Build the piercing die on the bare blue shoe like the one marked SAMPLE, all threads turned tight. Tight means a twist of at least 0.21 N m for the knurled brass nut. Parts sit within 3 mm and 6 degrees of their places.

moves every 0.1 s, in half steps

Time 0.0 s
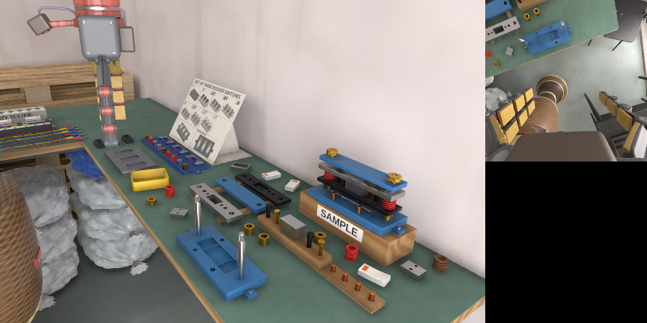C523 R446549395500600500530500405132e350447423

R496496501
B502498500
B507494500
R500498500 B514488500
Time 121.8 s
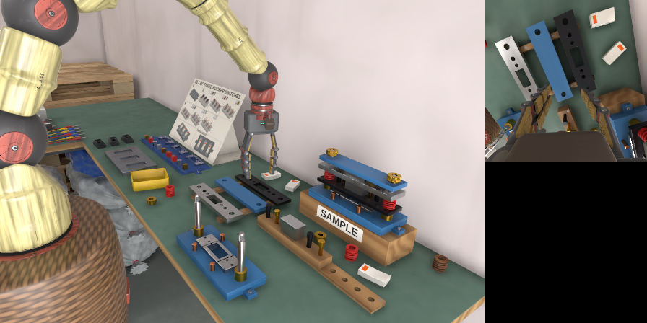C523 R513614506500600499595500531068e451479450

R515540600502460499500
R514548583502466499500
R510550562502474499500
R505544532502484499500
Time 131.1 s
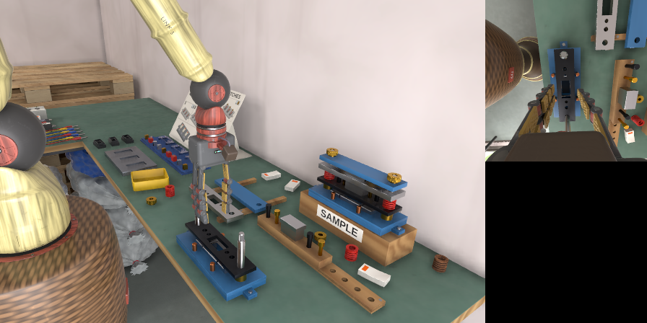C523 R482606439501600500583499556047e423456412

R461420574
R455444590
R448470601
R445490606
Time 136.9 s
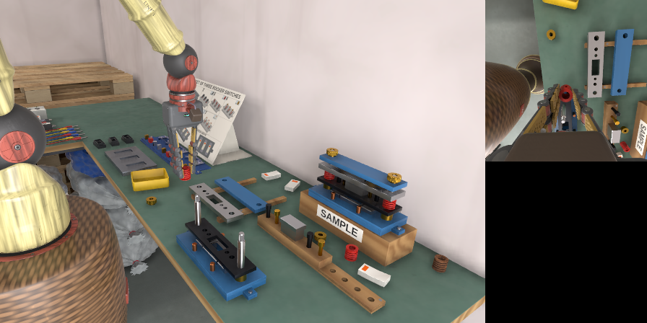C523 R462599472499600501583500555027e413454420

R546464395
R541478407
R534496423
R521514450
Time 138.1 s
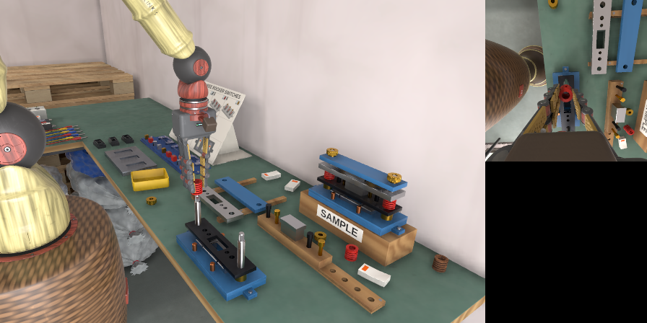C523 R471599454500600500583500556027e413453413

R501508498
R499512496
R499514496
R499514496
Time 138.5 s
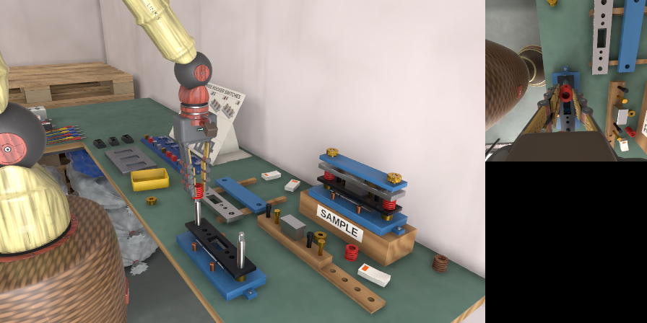C523 R471603454500600500583500556027e415454414

R498514499
R498514499
R497516497
R499520496
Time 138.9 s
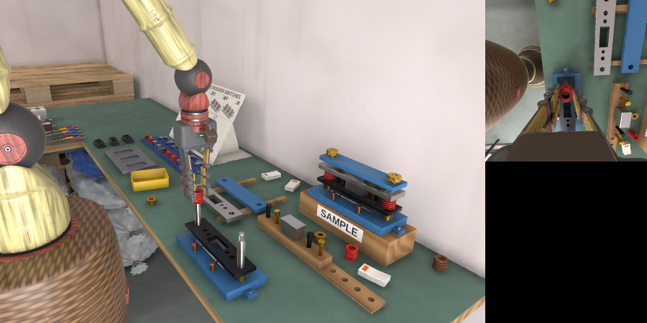C523 R471606454500600500583500556027e417455416

R499534498
R499548498
R499560498
R499558498
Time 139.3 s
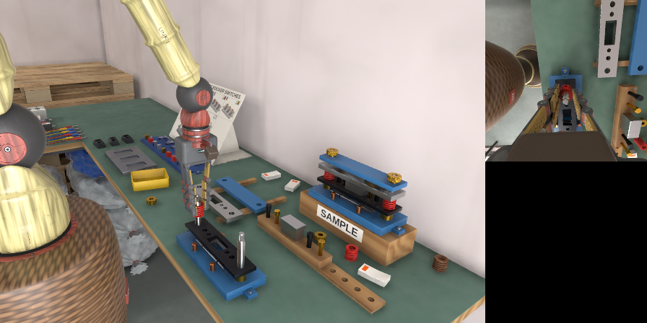C523 R472617454500600500583500556027e424459420

R497544497
R497526497
R497510497
hold
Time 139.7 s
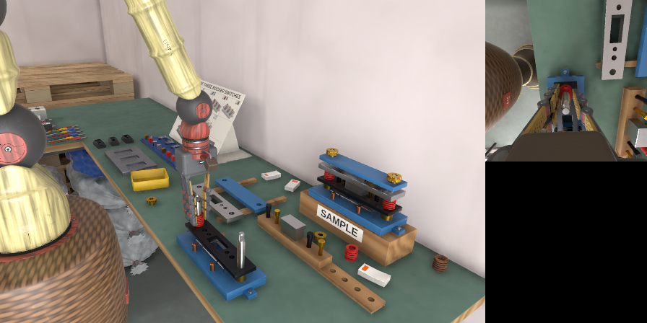C523 R471622454500600500583500556027e428462423

R499500498
hold
hold
R499498498500500500511
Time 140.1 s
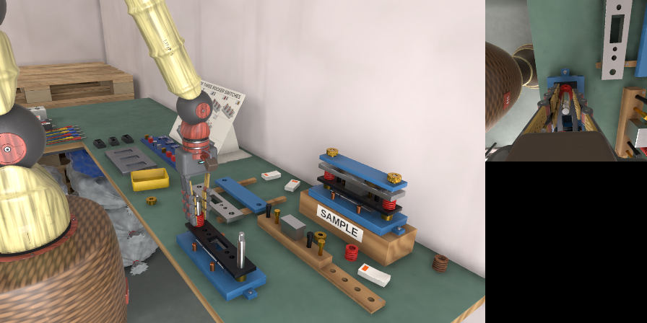C523 R471622454500600500583500556027e428462423

hold
hold
hold
hold
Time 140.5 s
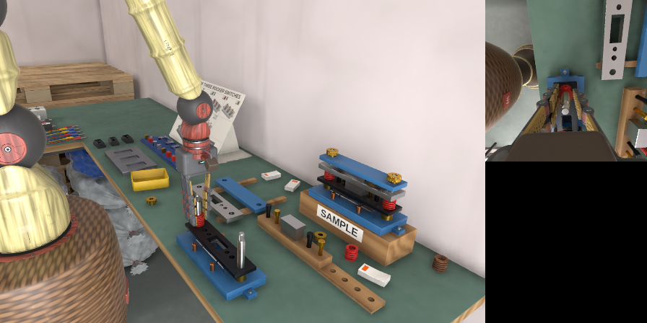C523 R472622454500600500583500556033e429462424

hold
hold
hold
hold
R499476496
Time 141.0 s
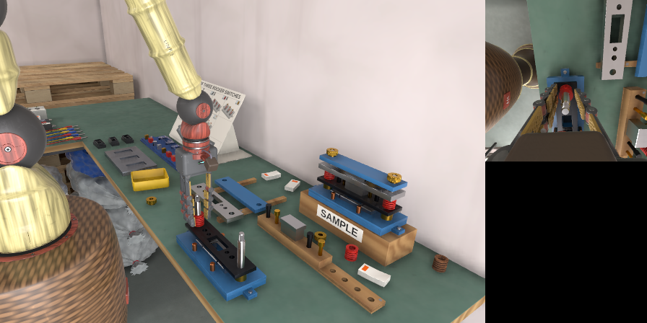C523 R471622454500600500583500556038e429462424

R497454497
R497422497
R499404496500502500509
R512398497500504500500
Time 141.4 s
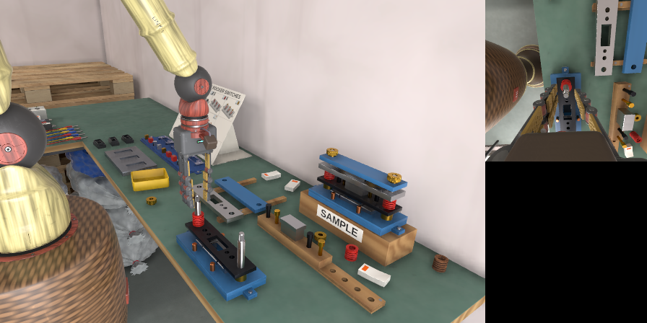C523 R472607454500600500583500555038e419456417

R527412494500508500500
R557444490500518500500
R583474484498526501500
R601502481499532502500
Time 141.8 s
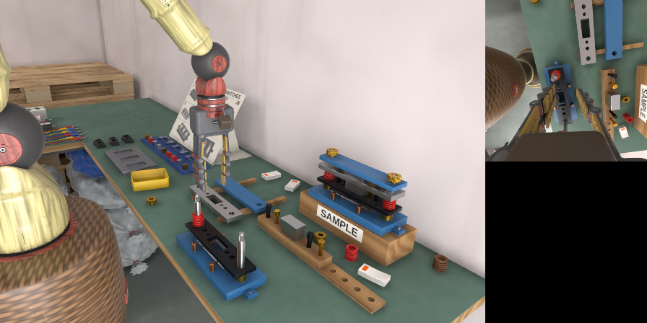C523 R484597452500600500590500544047e418454414

R609514481500534500500
R609520481500534500500
R608520479499534498500
R608520479499534496500
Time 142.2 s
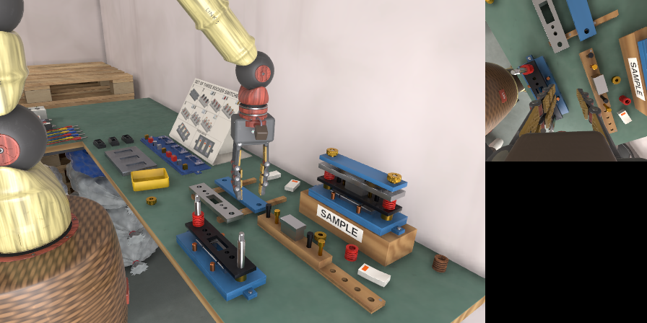C523 R507602449499600500598501521047e435459418

R608520479499536496500
R609520481499536498500
R611520480501536498500
R611522480501534498500
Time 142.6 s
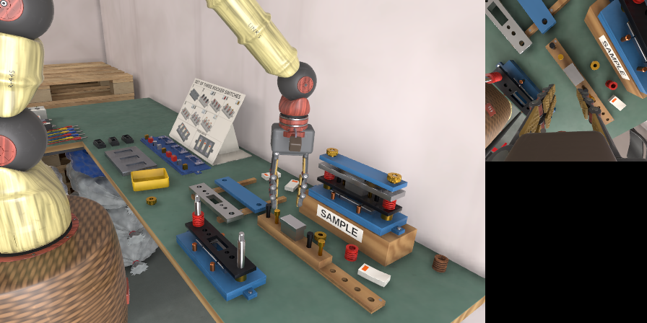C523 R529606445499600500600501496047e451467419

R609524481499534496500
R609526481499534496500
R607528481499534498500
R605536482501534498500
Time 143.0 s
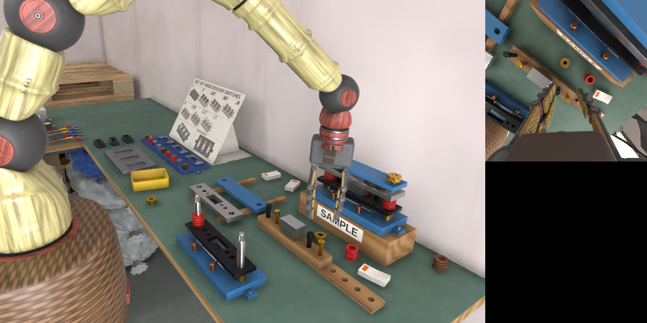C523 R551612442499600500596501473047e467479420

R599542483501532498500
R583550484499526496500
R563550488499520496500
R534544494499512496500
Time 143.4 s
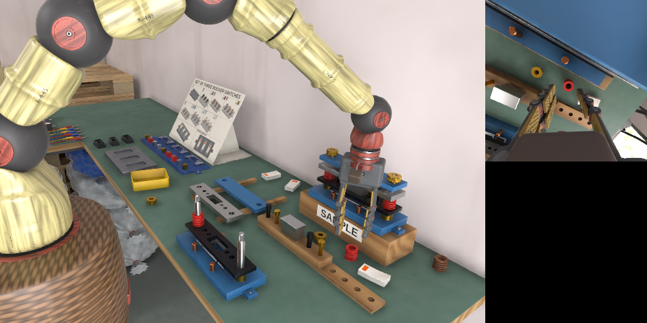C523 R567623440499600500590501457047e481493420

R514532498501506498500
R499516498
hold
hold
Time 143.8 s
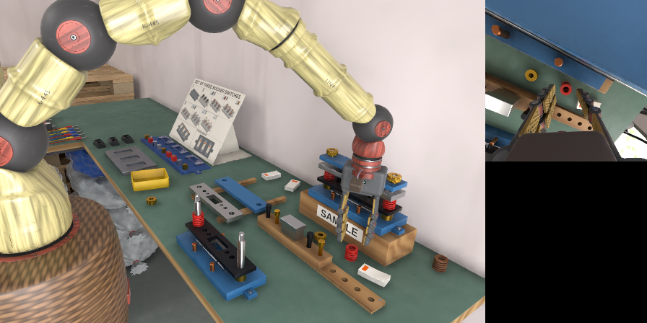C523 R568626440500600500590500455047e483496420

hold
hold
hold
R497510497
R496522495
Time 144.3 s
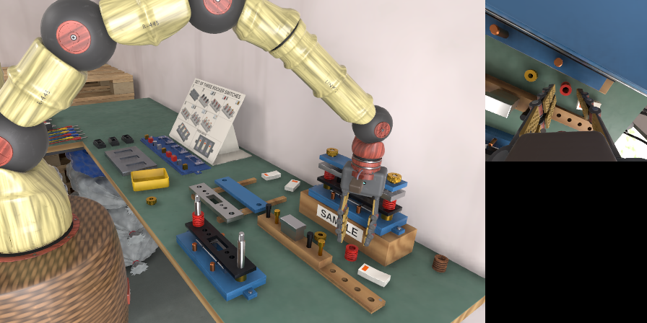C523 R568628439500600500590500456047e483496420

R496534495
R499534496
R497530497
R498522499
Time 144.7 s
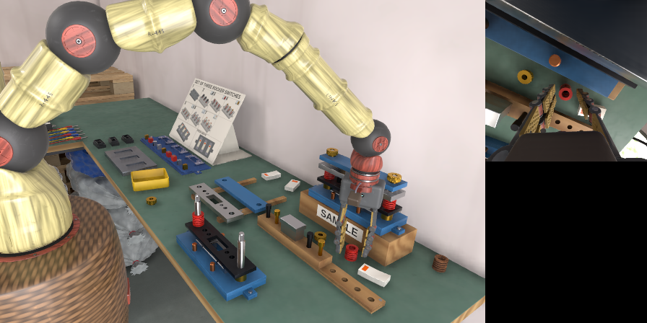C523 R568635439500600500590500456047e486500420

R498508499
R496502499
hold
R498498499500500500471
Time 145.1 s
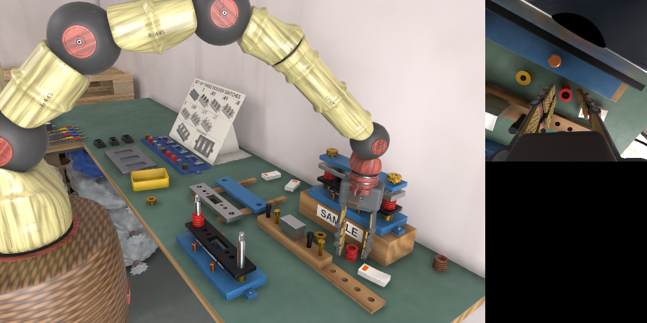C523 R568636439500600500590500456047e486501420

hold
hold
hold
hold
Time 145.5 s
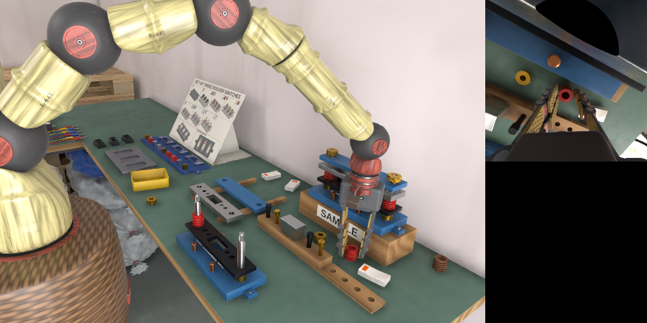C523 R568636439500600500590500456031e486501420

hold
hold
hold
hold
hold
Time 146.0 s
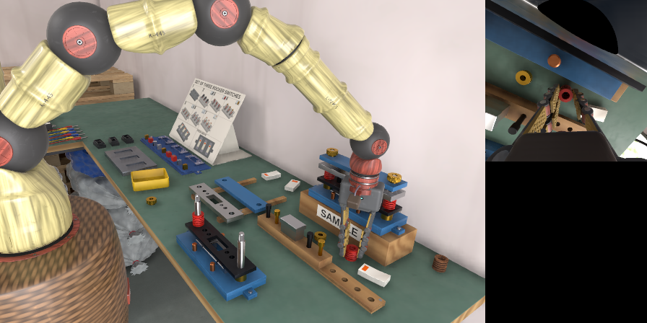C523 R568636439500600500590500456028e486501420

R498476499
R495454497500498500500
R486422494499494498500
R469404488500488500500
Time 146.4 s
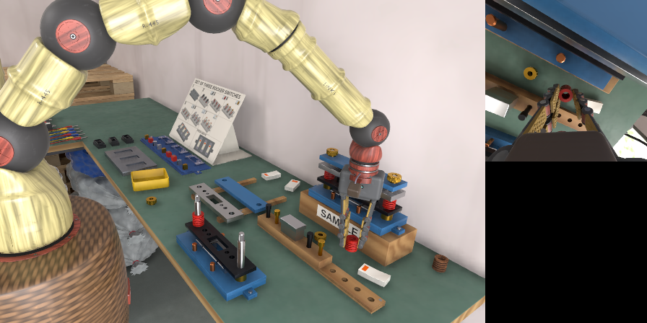C523 R566626438501600500591499458028e483496420

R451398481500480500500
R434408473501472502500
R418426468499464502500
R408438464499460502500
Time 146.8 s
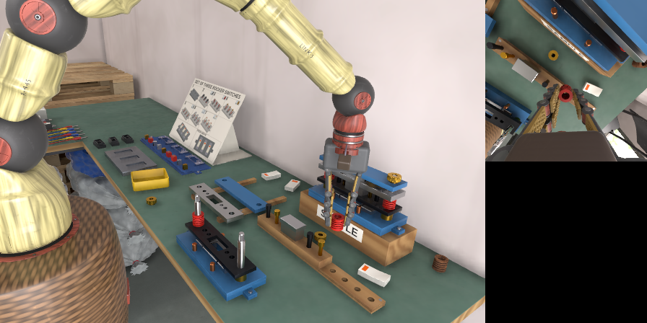C523 R552609433501600500597499478029e470480416

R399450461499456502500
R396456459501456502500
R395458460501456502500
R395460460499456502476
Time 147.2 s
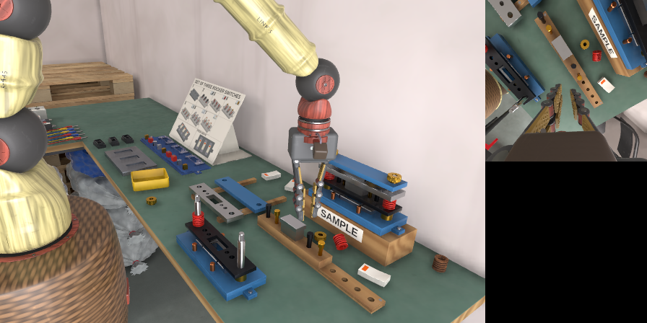C523 R532600425501600501600499508018e452466411

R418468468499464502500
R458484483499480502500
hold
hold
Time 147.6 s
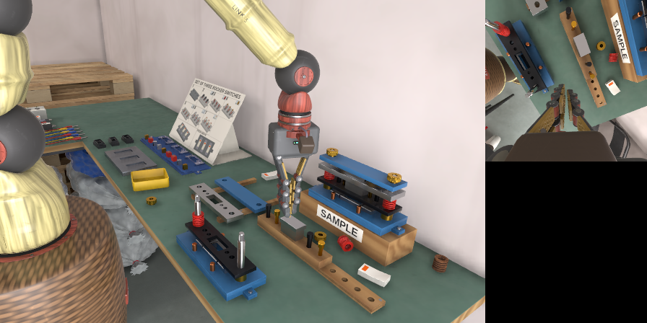C523 R524598422501600500598499520000e444461408

R499498498500500500500
R498488501500504500540
R506476505500512500540
R528478519500526500540
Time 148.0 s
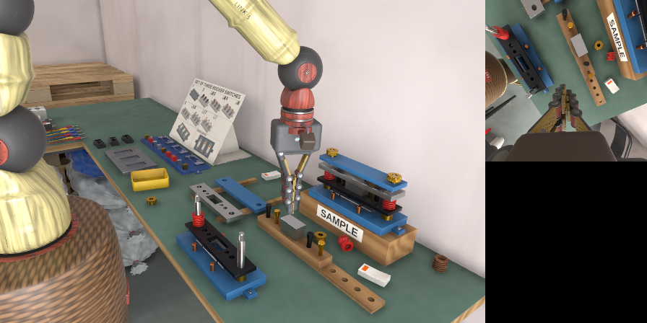C523 R526595423501600500599499515000e443461409

R559498537501548502540
R580520554501566502540
R592538559500574500538
R588546560499574498500
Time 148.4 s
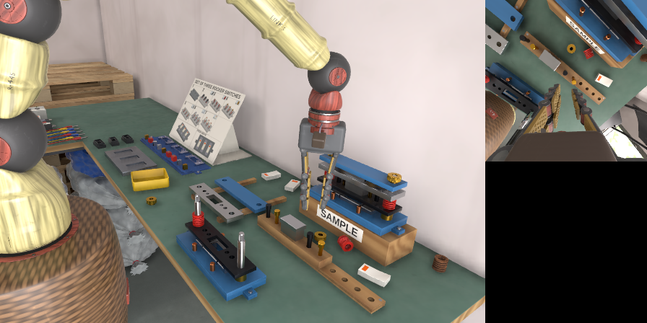C523 R542601434499600499595501470029e456469414

R585550556501574498500
R580554554501572498500
R577564550501570498500
R571572544501560498500
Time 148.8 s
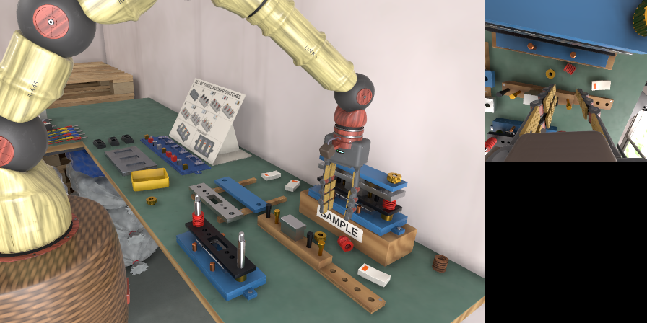C523 R559613445499600499570500428046e472483421

R554576534501546498500
R533568520501528498500
R512550507501514496500
R502528499
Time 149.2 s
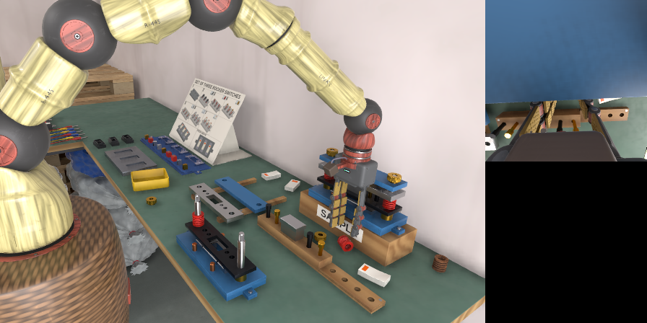C523 R565626450499600499556500417046e481496425

R497510497
hold
hold
hold
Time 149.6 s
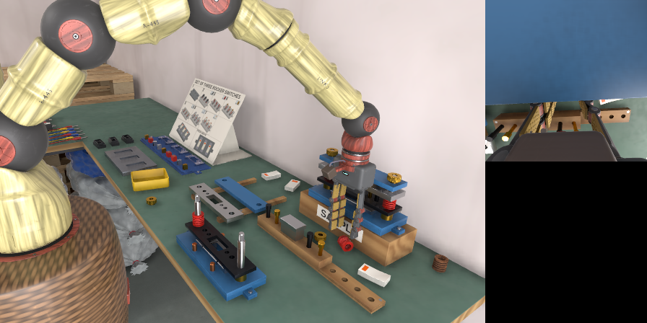C523 R565627449500600500556500417046e482496425

hold
hold
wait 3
R501512496
R505528494502500499500
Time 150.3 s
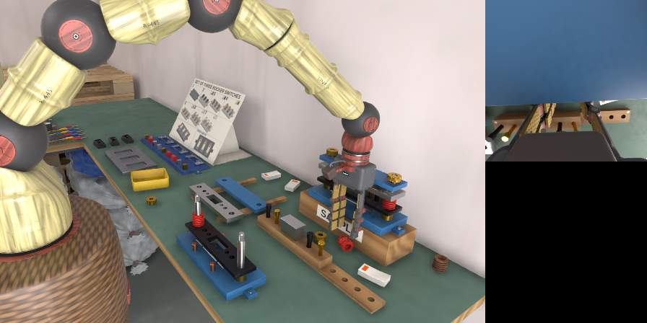C523 R565628449500600500556500417046e482497425

R503542495
R501540498
R497536497
R498526499
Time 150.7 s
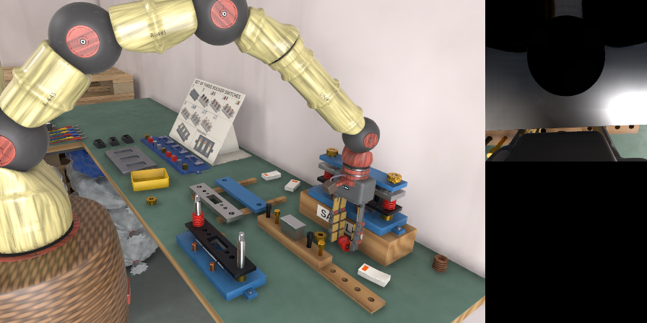C523 R566637449500600500556500417046e485502425

hold
R498502499
hold
R498496499500500500472
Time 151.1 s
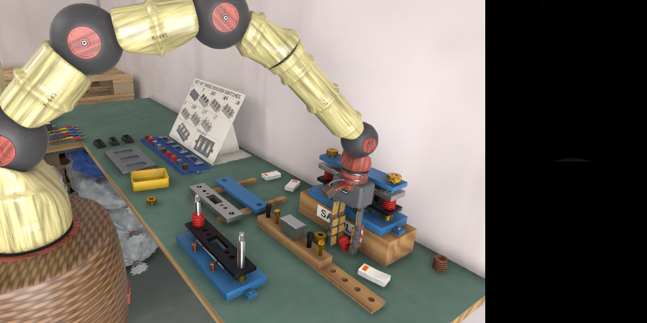C523 R566639449500600500556500417046e486503426

hold
R499496498
hold
hold
hold
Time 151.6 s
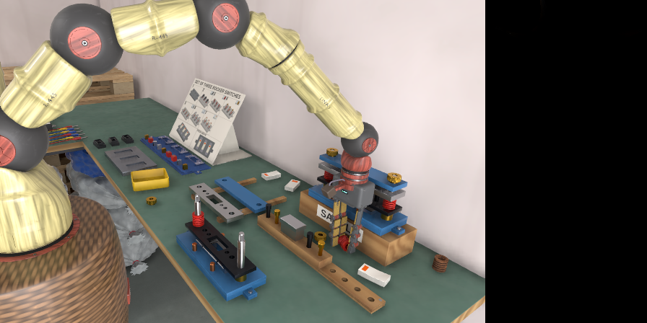C523 R566639449500600500556500417032e486503426

hold
hold
hold
hold
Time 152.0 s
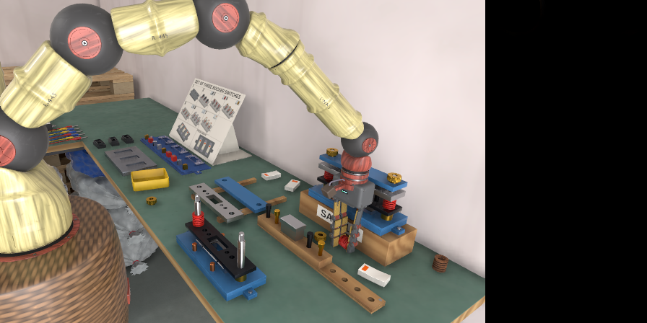C523 R566639449500600500556500417030e486503426

R493490490500496500500
R488482479500492500500
R482482468500488500500
R479490462500484500500
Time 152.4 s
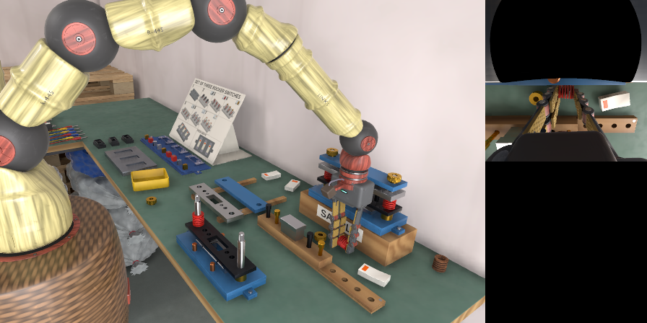C523 R564636445500600500561500421030e484500424

R482504466500486500500
R486512475500490500517
R494510487
hold
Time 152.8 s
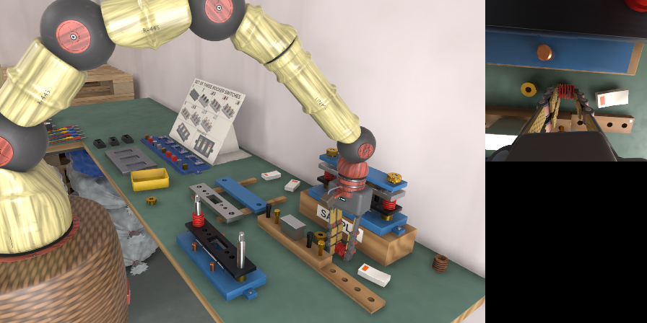C523 R562639441500600500566500425031e484499421

hold
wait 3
R498496499
hold
hold
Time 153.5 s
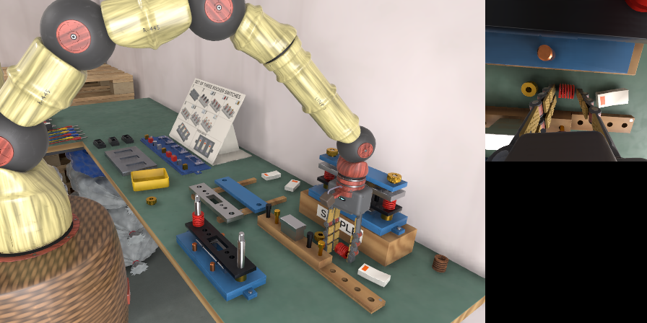C523 R561639441500600500566500424047e484499421

R498480499
R498462499
R499448498500506500500
R498448499500518500500
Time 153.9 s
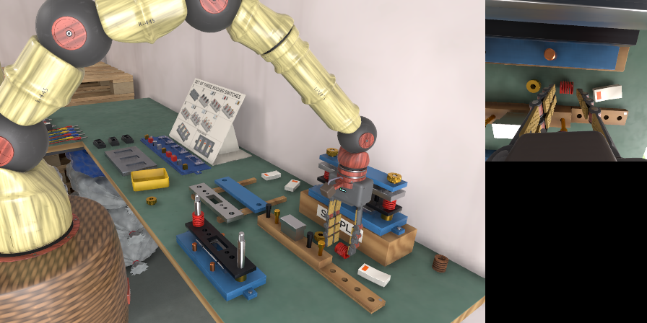C523 R561632441500600500563500423047e482496421

R498458501502548499500
R497472505503580497500
R497484505504600491500
R498490507502606485500
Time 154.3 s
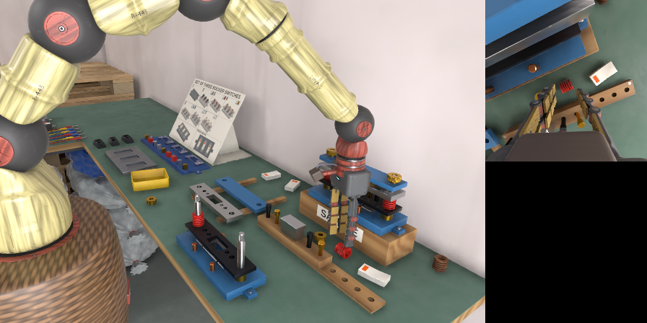C523 R561627442505600500513500401047e478492421

R496496507501600481500
R496498507496590478500
R496500507494584479500
R496502509489578478500
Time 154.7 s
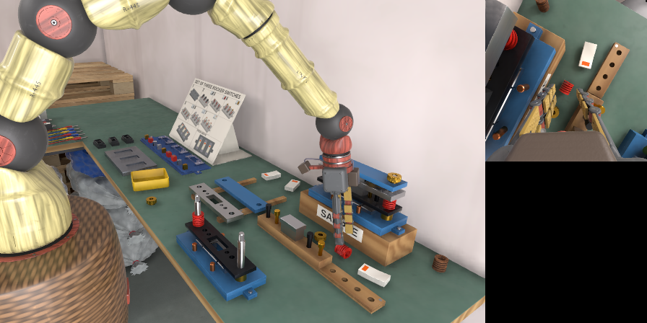C523 R561627444517598491452500413047e474489425

R495502512486574479500
R495504512484566480500
R493504512485554484500
R495504510488538487500
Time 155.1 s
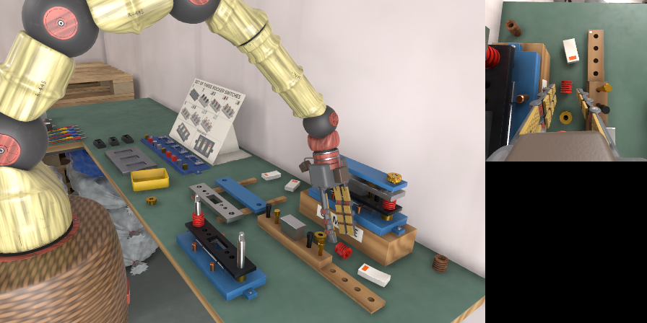C523 R560629447521594472420500440047e473493433

hold
R497500497498506499500
hold
hold
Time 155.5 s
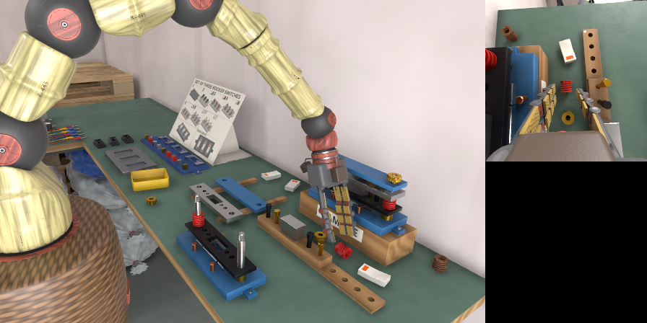C523 R560629447521593469417500444047e473495435

hold
hold
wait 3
R502514491
R506530486
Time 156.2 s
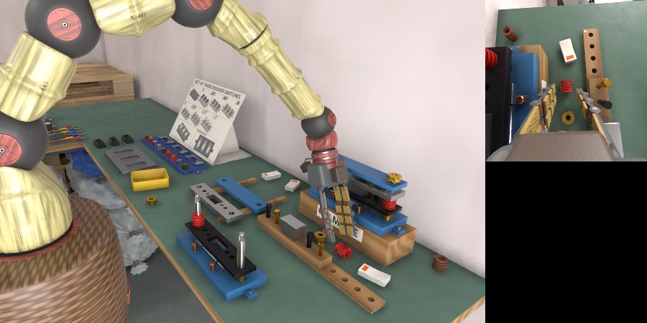C523 R560630447521593469417500444047e473495435

R506534486
R505520490
R502512491
R500508492
